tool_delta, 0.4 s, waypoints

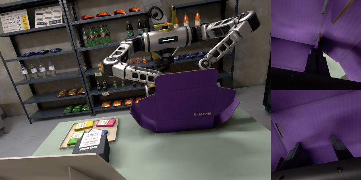R 109 443 686, 0 100 -1, 100 0 -6, 66. L 276 391 644, -3 90 -42, 100 0 -7, 3. Base. Camera 457, -5 35 93, 99 15 0

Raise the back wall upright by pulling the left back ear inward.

R501498514499501501501 L510498508500502501501 B500500500
